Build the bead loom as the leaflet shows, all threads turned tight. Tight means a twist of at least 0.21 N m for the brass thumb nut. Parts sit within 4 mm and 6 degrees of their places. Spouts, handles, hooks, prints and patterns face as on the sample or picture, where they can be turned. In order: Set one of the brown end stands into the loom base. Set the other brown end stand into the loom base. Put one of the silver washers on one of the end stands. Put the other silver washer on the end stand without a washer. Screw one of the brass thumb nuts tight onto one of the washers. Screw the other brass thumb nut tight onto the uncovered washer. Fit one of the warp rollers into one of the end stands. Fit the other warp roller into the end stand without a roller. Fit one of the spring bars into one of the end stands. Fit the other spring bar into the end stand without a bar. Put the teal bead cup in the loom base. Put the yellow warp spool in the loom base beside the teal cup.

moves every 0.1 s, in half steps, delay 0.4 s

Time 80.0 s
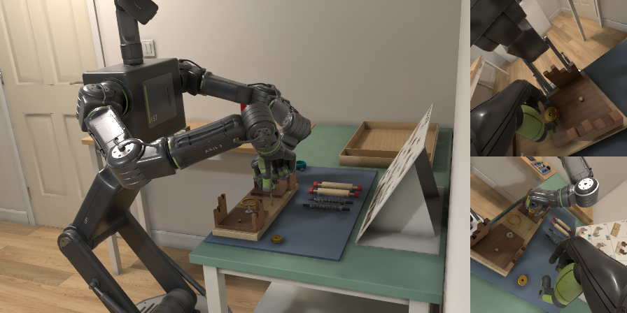C518 R515612520501600500542499591013t517527607i517566608m506543574r490540566l478539559e436582499 L515639587500600500591500459011t512471624i519434626m507456569r490458561l478459556e520584645

Lt496500500i503501500
Lt495503500i504499499
Lt498504500i501498499
Lt504507500i496495500
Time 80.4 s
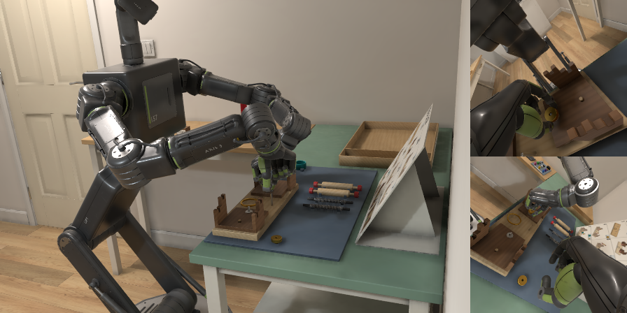C518 R515612520501600500542499591013t517527607i517566608m506543574r490540566l478539559e436582499 L515639587500600500591500459005t504467624i528438626m507456570r490458562l478459556e520584645

Lt512508500i489493500
Lt515507500i485494500
Lt512502500i488498500
Lt507495499i494505499
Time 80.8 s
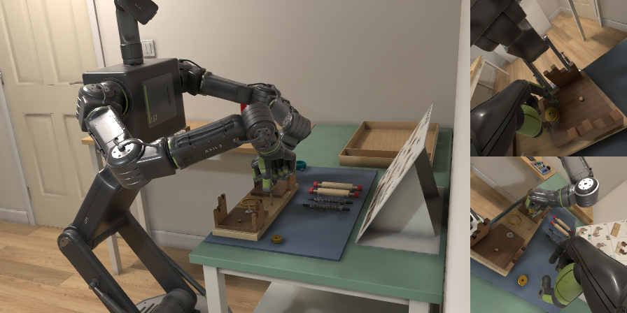C518 R515612520501600500542499591013t517527607i517566608m506543574r490540566l478539559e436582499 L515639587500600500591500459007t499468624i532438626m507456570r490458562l479459556e520584645

Lt503487498i499513498
Lt502484497i502516497
Lt498487497i502515497
Li503515496
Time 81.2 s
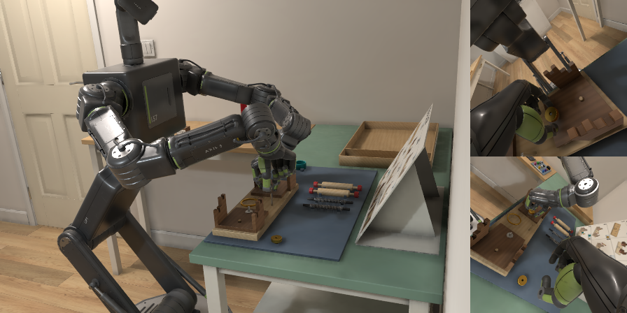C518 R515612520501600500542499591013t517527607i517566608m506543574r490540566l478539559e436582499 L515639587500600500591500459018t513476624i517430626m507456570r490458562l479459556e520584645

Lt497487496i504515495
Lt497486496
Lt497485496i505515495
Lt498484497i504516496
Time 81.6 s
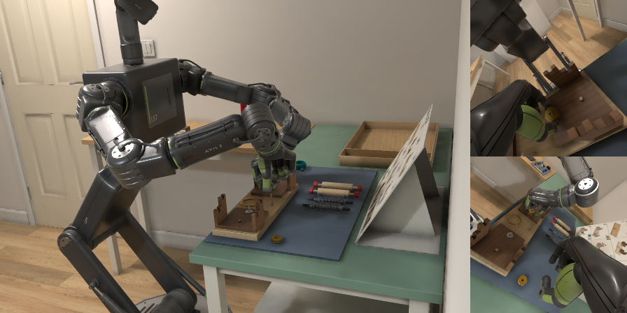C518 R515612520501600500542499591013t517527607i517566608m506543574r490540566l478539559e436582499 L515639587500600500591500459011t516471624i515434626m507456570r490458562l479459556e520584645

Lt499483497i503516496
Lt500484498i500517496
Lt502485498
Lt496500500i502502499
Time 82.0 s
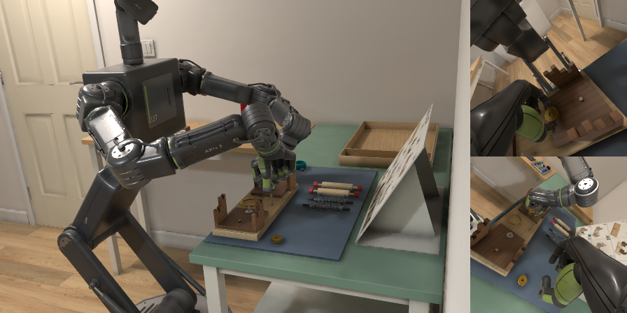C518 R515612520501600500542499591013t517527607i517566608m506543574r490540566l478539559e436582499 L515639587500600500591500459010t510471624i520435626m507456570r490458562l479459556e520584645

Lt496503500i504499499
Lt496504500i503498499
Lt501506500i498496500
Lt509508500i492493500
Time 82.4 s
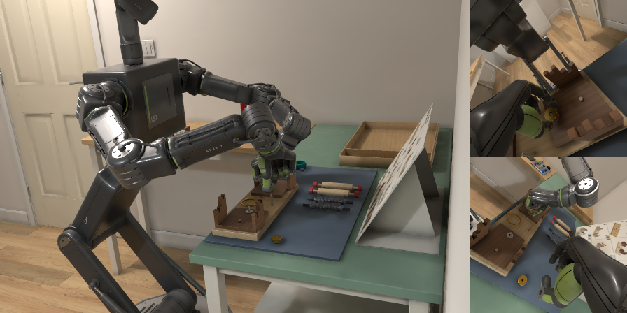C518 R515612520501600500542499591013t517527607i517566608m506543574r490540566l478539559e436582499 L515639587500600500591500459003t502465624i529439626m507456570r490458562l479459556e520584645

Lt515507500i486493500
Lt515505500i487495500
Lt509498500i491502500
Lt504491498i497510498
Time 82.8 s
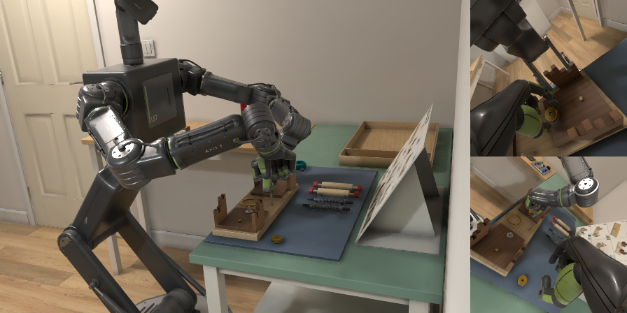C518 R515612520501600500542499591013t517527607i517566608m506543574r490540566l478539559e436582499 L515639587500600500591500459008t499469624i531437625m507456570r490458562l479459556e520584645

Lt502485497i501516497
Lt498486497i502516497
Li503515497
Lt497487497i504515496
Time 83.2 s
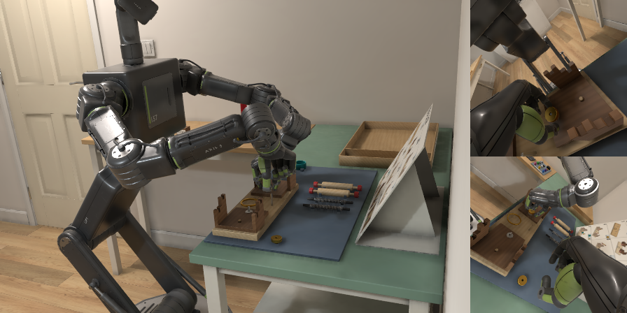C518 R515612520501600500542499591013t517527607i517566608m506543574r490540566l478539559e436582499 L515639587500600500591500459017t515475624i516430626m507456570r490458562l479459556e520584645

Lt497486497
Lt497485496i504515495
Lt498484497i504516496
Lt499483497i504516496
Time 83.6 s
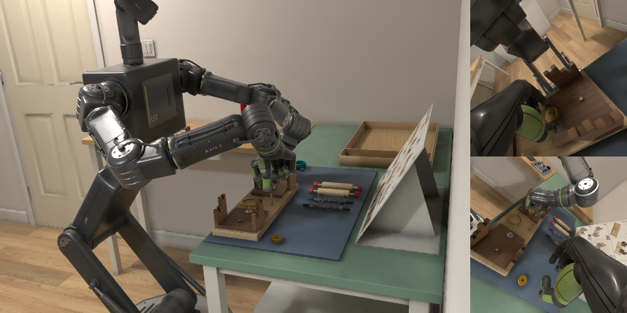C518 R515612520501600500542499591013t517527607i517566608m506543574r490540566l478539559e436582499 L515639587500600500591500459011t515471624i515434626m507456570r490458562l479459556e520584645

Lt500483497i502517495
hold
Lt497498500i503503499
Lt496502501i504501500
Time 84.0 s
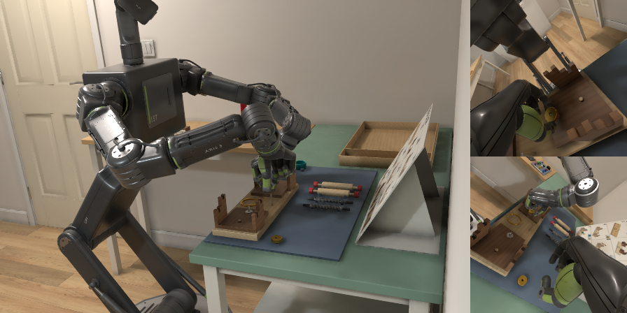C518 R515612520501600500542499591013t517527607i517566608m506543574r490540566l478539559e436582499 L515639587500600500591500459009t508470624i521435626m507456570r490458562l479459556e520584645

Lt495503500i504499500
Lt499504500i501497500
Lt506507500i494494500
Lt513508500i488493500
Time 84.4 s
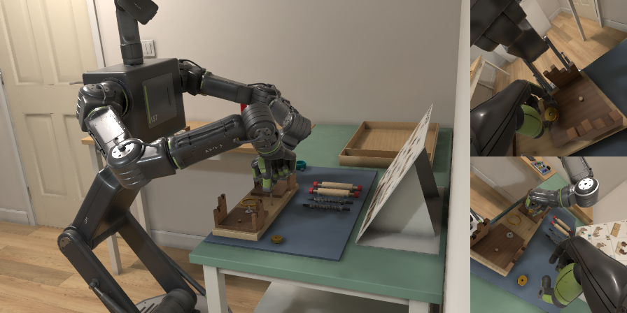C518 R515612520501600500542499591013t517527607i517566608m506543574r490540566l478539559e436582499 L515639587500600500591500459003t502466624i528439626m507456570r490458562l479459556e520584645

Lt515507500i485494500
Lt511501499i489499499
Lt506493499i495507499
Lt503486497i500514497
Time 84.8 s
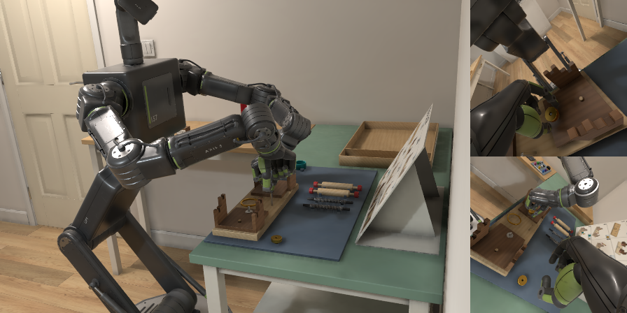C518 R515612520501600500542499591013t517527607i517566608m506543574r490540566l478539559e436582499 L515639587500600500591500459009t501470624i530436626m507456570r490458562l479459556e520584645

Lt501485497i501516497
Lt498487497i502515497
Lt497487497i503515496
Lt497487497i505515496
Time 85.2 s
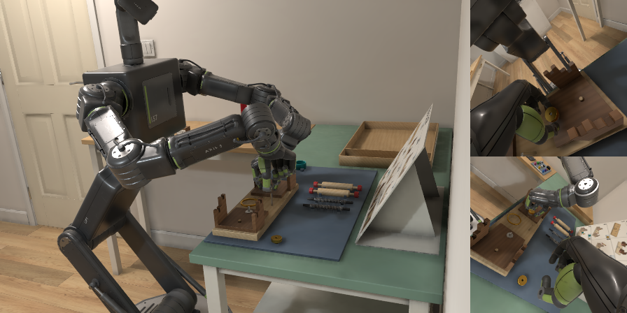C518 R515612520501600500542499591013t517527607i517566608m506543574r490540566l478539559e436582499 L515639587500600500591500459015t516474624i515432625m507456570r490458562l479459556e520584645

Lt497486497
Lt497485497i504516496
Lt498484497i503517495
Lt499484497i503517495
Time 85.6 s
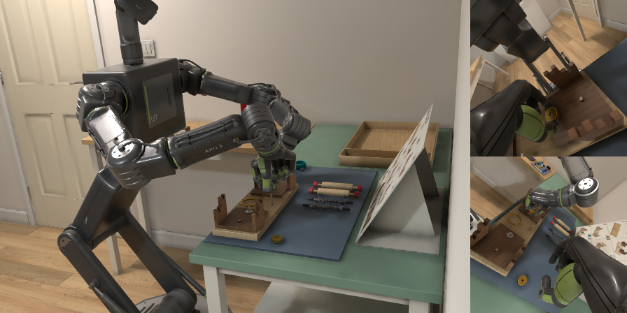C518 R515612520501600500542499591013t517527607i517566608m506543574r490540566l478539559e436582499 L515639587500600500591500459011t514471624i516434626m507456570r490458562l479459556e520584645

Lt501484497i501517495
Lt503484497i499517495
Lt497500501i503502500
Lt496503501i504499500
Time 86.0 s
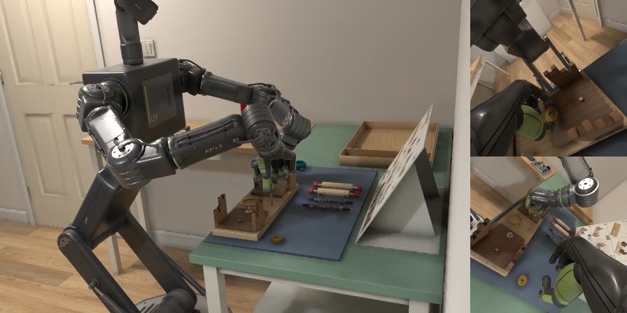C518 R515612520501600500542499591013t517527607i517566608m506543574r490540566l478539559e436582499 L515639587500600500591500459008t506469624i524436626m507456570r490458562l479459556e520584645

Lt498505501i502497500
Lt503507500i497495500
Lt510508500i490493500
Lt515507500i485493500
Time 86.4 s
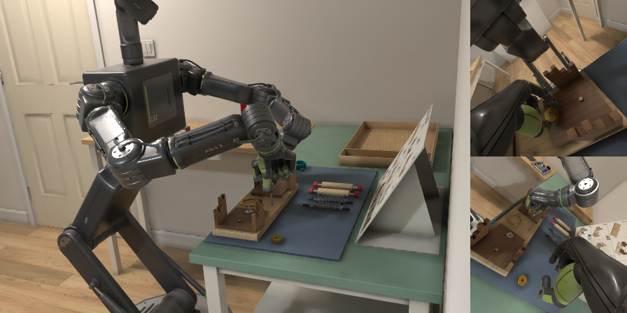C518 R515612520501600500542499591013t517527607i517566608m506543574r490540566l478539559e436582499 L515639587500600500591500459003t501465624i530439626m507456570r490458562l479459556e520584645

Lt513504499i487497499
Lt508497499i493504499
Lt503489498i498511498
Lt501485497i501516497
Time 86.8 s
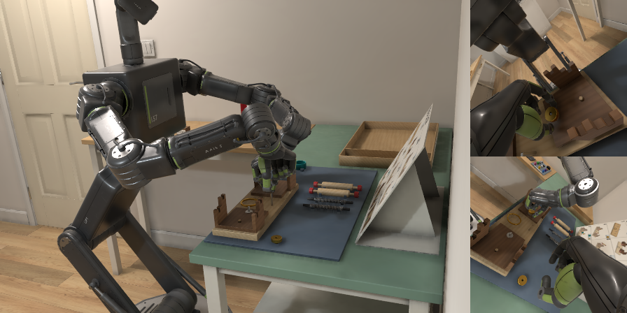C518 R515612520501600500542499591013t517527607i517566608m506543574r490540566l478539559e436582499 L515639587500600500591500459014t506473624i525433626m507456570r490458562l479459556e520584645

Lt498487497i502515497
Lt498487497i503515497
Lt497487497i504515496
Lt497486497i505515496
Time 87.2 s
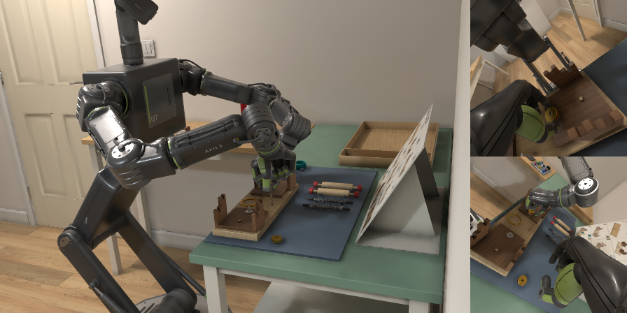C518 R515612520501600500542499591013t517527607i517566608m506543574r490540566l478539559e436582499 L515639587500600500591500459012t516472624i515433625m507456570r490458562l479459556e520584645

Lt497485496i505516495
Lt498484497
Lt499484497i502517495
Lt501484498i501517496
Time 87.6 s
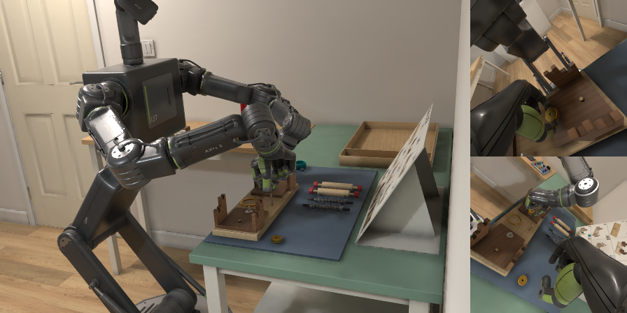C518 R515612520501600500542499591013t517527607i517566608m506543574r490540566l478539559e436582499 L515639587500600500591500459011t512471624i517434626m507456570r490458562l479459556e520584645

Lt502484498
Lt497499500i503503499
Lt496502500i504500499
Lt496504500i504498499
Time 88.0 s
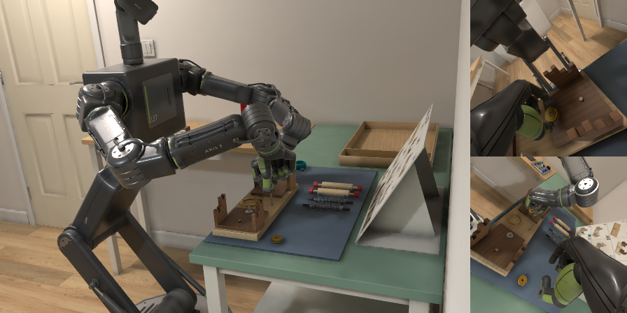C518 R515612520501600500542499591013t517527607i517566608m506543574r490540566l478539559e436582499 L515639587500600500591500459007t505468624i525437626m507456570r490458562l479459556e520584645

Lt501505500i500496500
Lt508508500i493494500
Lt514508500i486493500
Lt515506500i486495500
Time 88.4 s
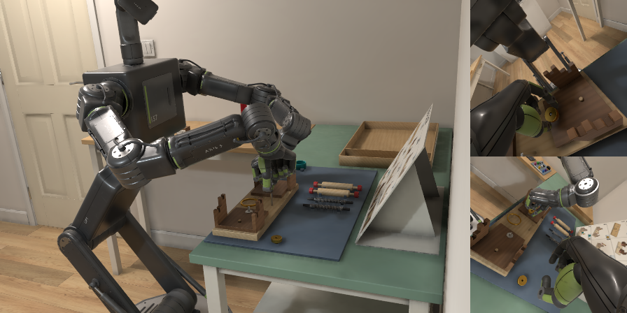C518 R515612520501600500542499591013t517527607i517566608m506543574r490540566l478539559e436582499 L515639587500600500591500459005t500467624i531438626m507456570r490458562l479459556e520584645

Lt510500500i490501500
Lt505492499i496509499
Lt502485497i500515497
Lt498486497i502516497
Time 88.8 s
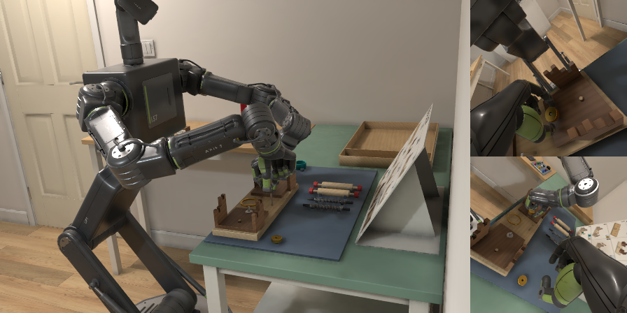C518 R515612520501600500542499591013t517527607i517566608m506543574r490540566l478539559e436582499 L515639587500600500591500459016t509475624i522431626m507456570r490458562l479459556e520584645

Li503515496
Lt498487497i504515496
Lt497486497i504515496
Lt496485496i504515495
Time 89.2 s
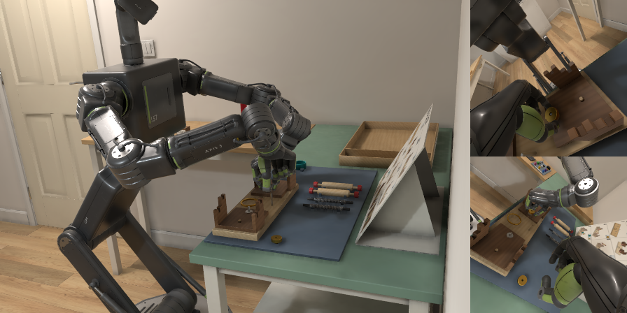C518 R515612520501600500542499591013t517527607i517566608m506543574r490540566l478539559e436582499 L515639587500600500591500459012t516471624i515434626m507456570r490458562l479459556e520584645

Lt496484496i504516495
Li504517496
Lt499483497
Li500517496
Lt497498500i503504499
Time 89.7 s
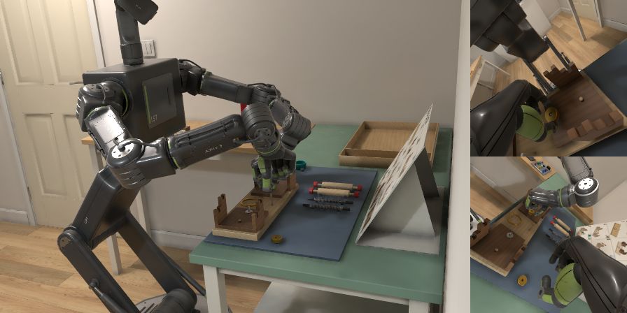C518 R515612520501600500542499591013t517527607i517566608m506543574r490540566l478539559e436582499 L515639587500600500591500459011t512471624i519434626m507456570r490458562l479459556e520584645

Lt496500500i504501499
Lt495503500i504499499
Lt498503500i501498499
Lt504506500i495495500
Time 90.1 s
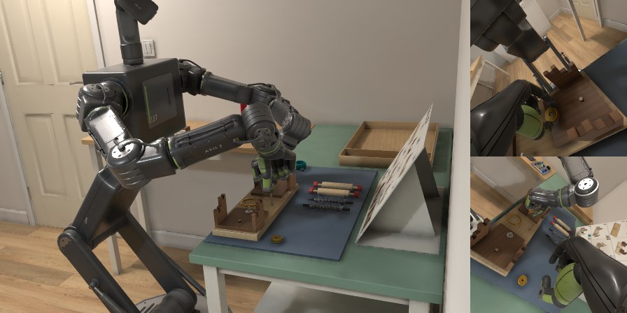C518 R515612520501600500542499591013t517527607i517566608m506543574r490540566l478539559e436582499 L515639587500600500591500459005t503467624i527438627m507456570r490458562l479459556e520584645

Lt512508500i489493500
Lt516507500i486494500
Lt513503500i489498500
Lt507495499i494505499
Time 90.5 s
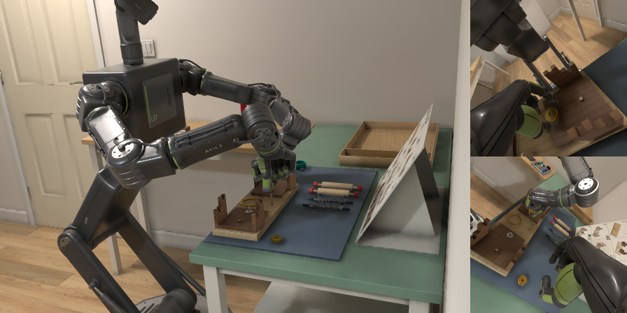C518 R515612520501600500542499591013t517527607i517566608m506543574r490540566l478539559e436582499 L515639587500600500591500459007t499468624i532438626m507456570r490458562l479459556e520584645

Lt503488498i499513498
Lt501484497i501516497
Lt498487498i502515497
Lt497487497
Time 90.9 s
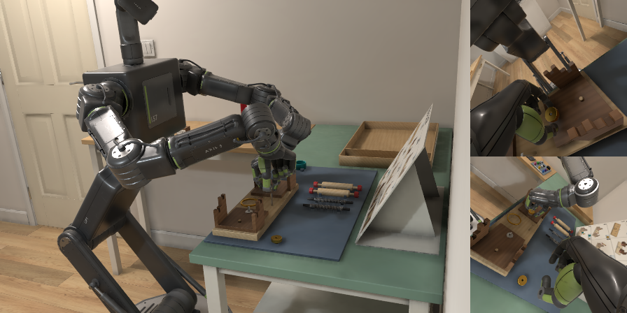C518 R515612520501600500542499591013t517527607i517566608m506543574r490540566l478539559e436582499 L515639587500600500591500459018t514476624i517431626m507456570r490458562l479459556e520584645

Lt497487497i504515496
Lt497486496i505515495
Lt496485496i505516495
Lt497484497i503516495
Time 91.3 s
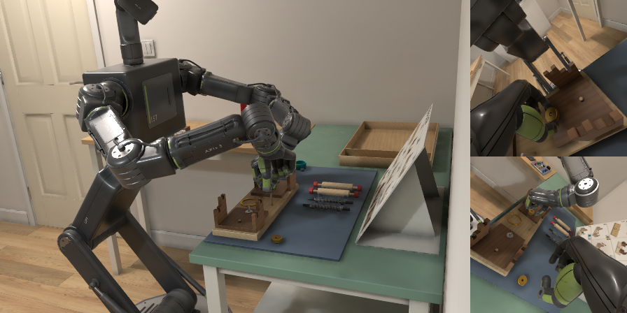C518 R515612520501600500542499591013t517527607i517566608m506543574r490540566l478539559e436582499 L515639587500600500591500459011t515471624i515434626m507456570r490458562l479459556e520584645

Lt499484498i502517496
Lt500484498
Lt502484497i499517495
Lt496499500i503503500
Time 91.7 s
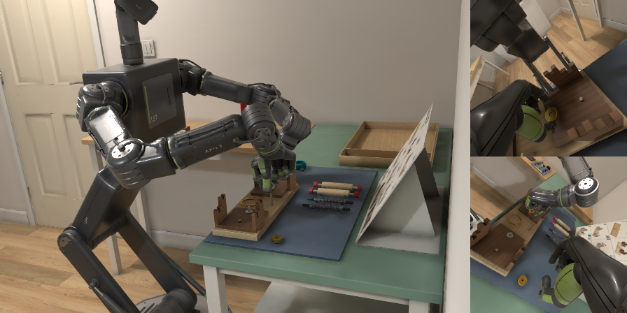C518 R515612520501600500542499591013t517527607i517566608m506543574r490540566l478539559e436582499 L515639587500600500591500459009t509470624i522435626m507456570r490458562l479459556e520584645

Lt495502500i504500500
Lt496504500i503498499
Lt501506500i498496499
Lt509508500i491493500
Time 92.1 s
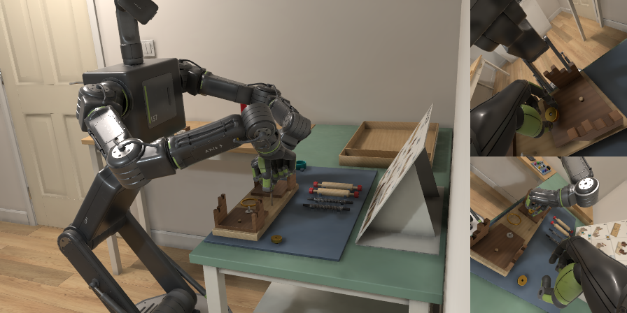C518 R515612520501600500542499591013t517527607i517566608m506543574r490540566l478539559e436582499 L515639587500600500591500459003t503466624i529439626m507456570r490458562l479459556e520584645

Lt515507500i486493500
Lt514505500i486495500
Lt509498499i492502499
Lt504490498i497510498
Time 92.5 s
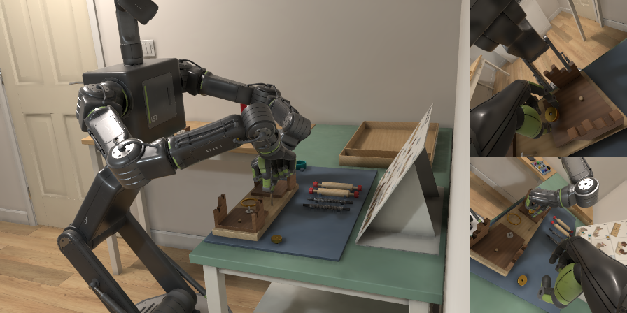C518 R515612520501600500542499591013t517527607i517566608m506543574r490540566l478539559e436582499 L515639587500600500591500459009t500470624i530436625m507456570r490458562l479459556e520584645

Lt502485497i501516497
Lt498486497i502515497
hold
Lt497487497i503514496
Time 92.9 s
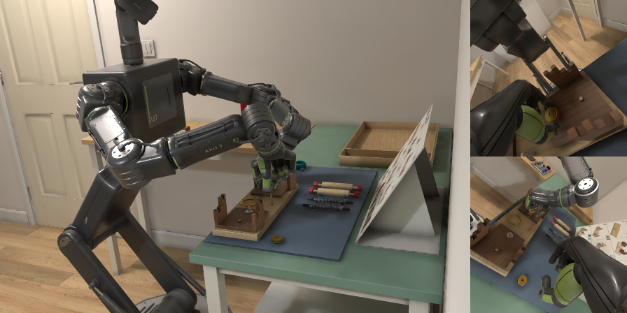C518 R515612520501600500542499591013t517527607i517566608m506543574r490540566l478539559e436582499 L515639587500600500591500459015t515474624i516432625m507456570r490458562l479459556e520584645

Lt497486497i504515496
Lt497485497i505515496
Lt497484497i505516496
Lt498484497i503516496
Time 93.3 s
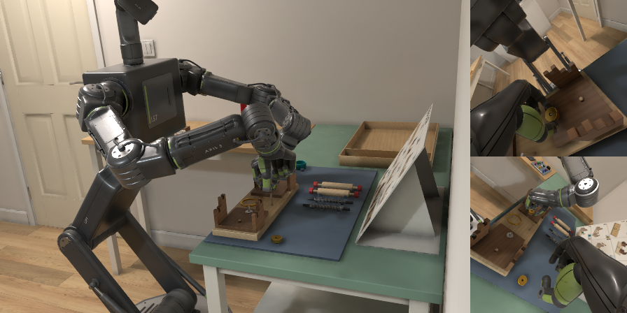C518 R515612520501600500542499591013t517527607i517566608m506543574r490540566l478539559e436582499 L515639587500600500591500459011t514471624i516434626m507456570r490458562l479459556e520584645

Lt500484497i501517495
Lt501484497
Lt496498500i503504500
Lt496501500i504501500
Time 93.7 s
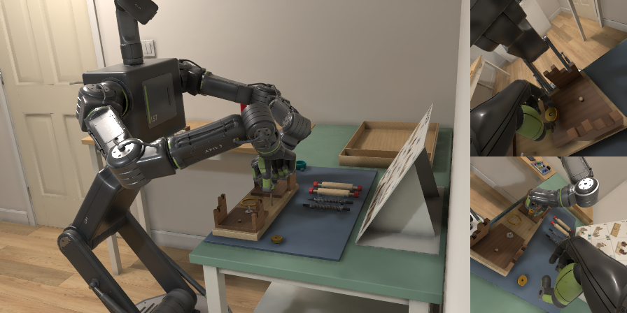C518 R515612520501600500542499591013t517527607i517566608m506543574r490540566l478539559e436582499 L515639587500600500591500459008t507469624i523436626m507456570r490458562l479459556e520584645

Lt496503500i505499500
Lt499505500i501497499
Lt505508500i494494499
Lt512508500i487493500
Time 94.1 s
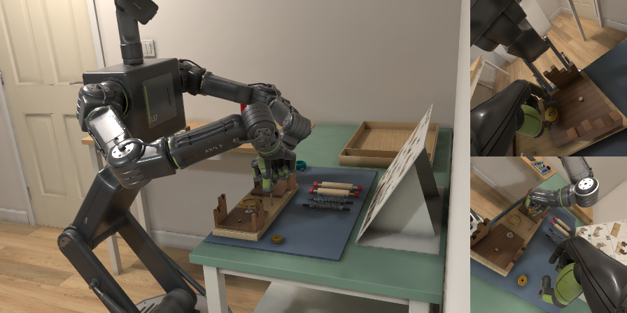C518 R515612520501600500542499591013t517527607i517566608m506543574r490540566l478539559e436582499 L515639587500600500591500459004t501466624i529438626m507456570r490458562l479459556e520584645

Lt516506500i485494500
Lt512501500i489499500
Lt506493499i495507499
Lt502486497i500514497
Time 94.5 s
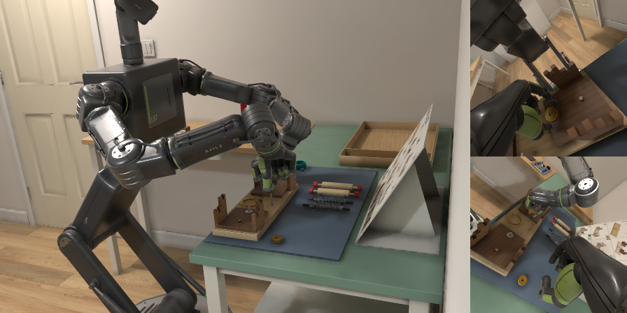C518 R515612520501600500542499591013t517527607i517566608m506543574r490540566l478539559e436582499 L515639587500600500591500459012t502472624i528434625m507456570r490458562l479459556e520584645

Lt501485497i502516497
Lt498487497
Lt497487497i503515497
Lt497486497i504515496
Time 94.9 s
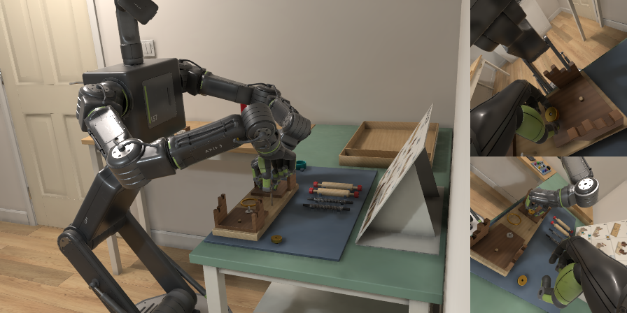C518 R515612520501600500542499591013t517527607i517566608m506543574r490540566l478539559e436582499 L515639587500600500591500459013t516473624i515433626m507456570r490458562l479459556e520584645

Lt497486496i505515495
Lt497485496i505516495
Lt498484497i504516496
Lt499483498i502516496
Lt501484498i500516496
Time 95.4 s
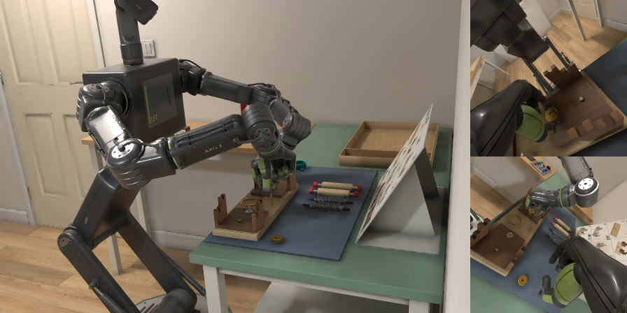C518 R515612520501600500542499591013t517527607i517566608m506543574r490540566l478539559e436582499 L515639587500600500591500459011t513471624i516434626m507456570r490458562l479459556e520584645

Lt503485497i499516495
Lt497500500i504502499
Lt495503500i504499499
Lt497505500i502497500
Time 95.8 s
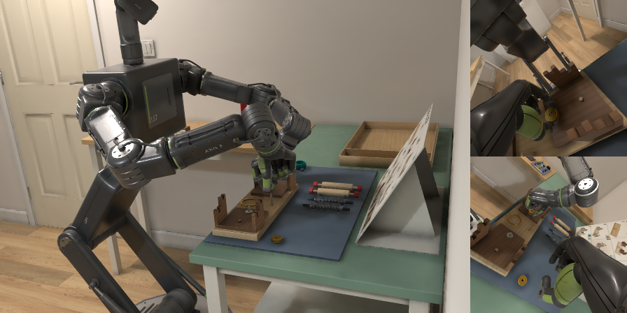C518 R515612520501600500542499591013t517527607i517566608m506543574r490540566l478539559e436582499 L515639587500600500591500459007t505468624i525437626m507456570r490458562l479459556e520584645

Lt503507500i497495500
Lt510508500i490493500
Lt515507500i485493500
Lt513503500i487497500
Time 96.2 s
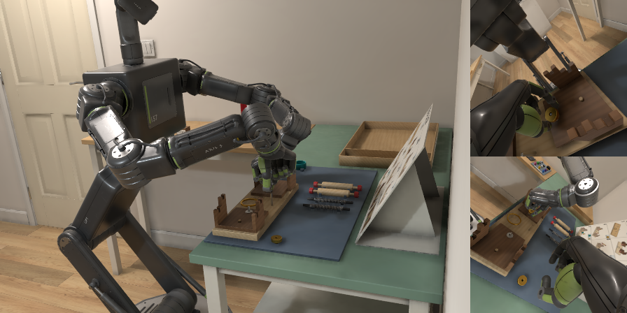C518 R515612520501600500542499591013t517527607i517566608m506543574r490540566l478539559e436582499 L515639587500600500591500459004t500466624i531439626m507456570r490458562l479459556e520584645

Lt508497499i493504499
Lt504489498i499512498
Lt502485497i501516497
Lt498487497i502515497
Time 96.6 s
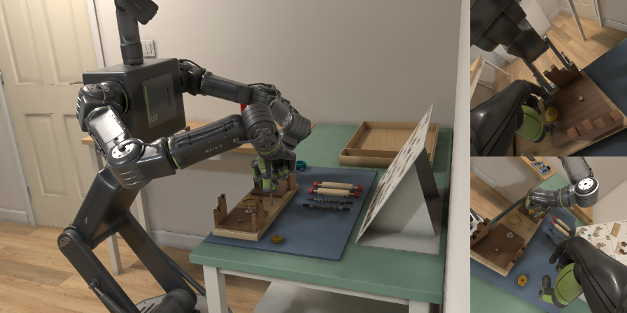C518 R515612520501600500542499591013t517527607i517566608m506543574r490540566l478539559e436582499 L515639587500600500591500459016t508474624i522432626m507456570r490458562l479459556e520584645

Lt498487497
Lt497487497i504515496
Lt497486497i504515496
Lt497485497i505516496
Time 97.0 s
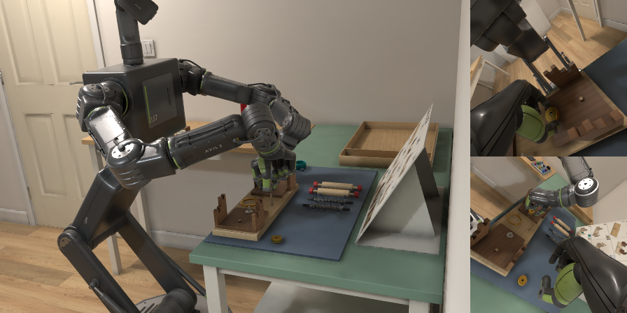C518 R515612520501600500542499591013t517527607i517566608m506543574r490540566l478539559e436582499 L515639587500600500591500459012t516472624i515434626m507456570r490458562l479459556e520584645

Lt498484497i504516495
Lt499484497i503517495
Lt500483497i501517495
hold
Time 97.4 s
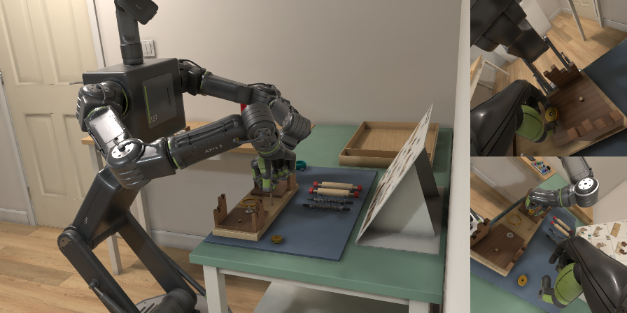C518 R515612520501600500542499591013t517527607i517566608m506543574r490540566l478539559e436582499 L515639587500600500591500459011t511471624i518434626m507456570r490458562l479459556e520584645

Lt497499501i503503500
Lt496502501i504500500
Lt496503500i504499500
Lt500505499i500496499
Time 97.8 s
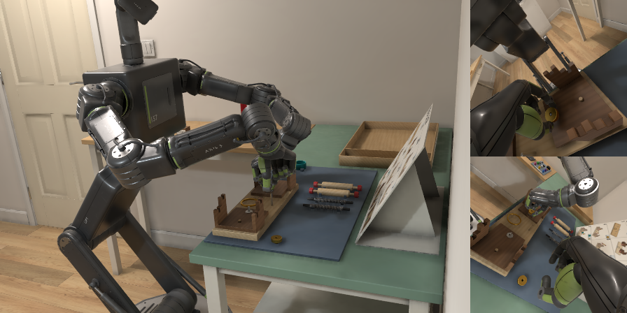C518 R515612520501600500542499591013t517527607i517566608m506543574r490540566l478539559e436582499 L515639587500600500591500459005t504467624i526437626m507456570r490458562l479459556e520584645

Lt507508500i493494500
Lt514508500i487493500
Lt515506500i485495500
Lt511500499i491501499
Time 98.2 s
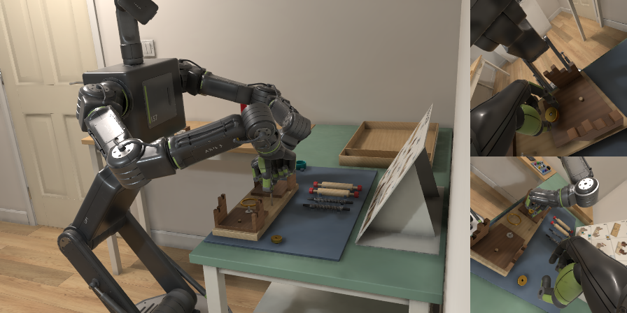C518 R515612520501600500542499591013t517527607i517566608m506543574r490540566l478539559e436582499 L515639587500600500591500459005t499467624i531438626m507456570r490458562l479459556e520584645

Lt505492498i496508498
Lt502486497i501515497
Lt498486497i502516497
hold
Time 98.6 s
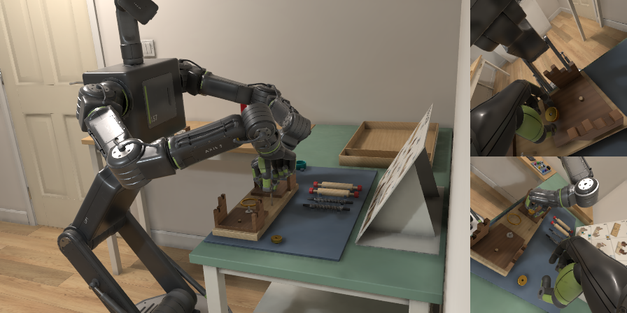C518 R515612520501600500542499591013t517527607i517566608m506543574r490540566l478539559e436582499 L515639587500600500591500459017t511475624i519431626m507456570r490458562l479459556e520584645

Lt497487497i503515496
Lt497486497i504515496
Lt497485497i505515496
Lt497484497i505516496
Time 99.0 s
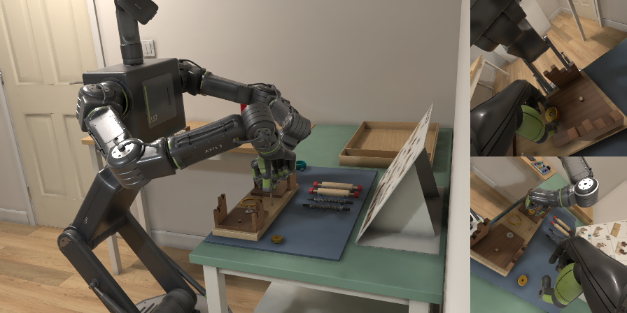C518 R515612520501600500542499591013t517527607i517566608m506543574r490540566l478539559e436582499 L515639587500600500591500459012t515471623i515434626m507456570r490458562l479459556e520584645

Lt497484497i503517495
Lt499484497i501517495
Lt501484497i499517495
Lt497498500i503504499
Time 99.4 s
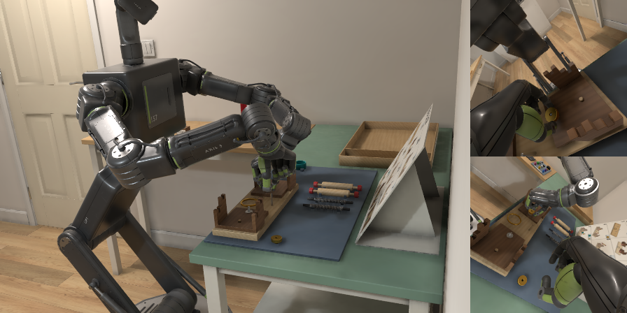C518 R515612520501600500542499591013t517527607i517566608m506543574r490540566l478539559e436582499 L515639587500600500591500459010t510470624i521434626m507456570r490458562l479459556e520584645

Lt497501501i504501500
Lt496503501i504499500
Lt498504500i501498500
Lt504506500i495495500
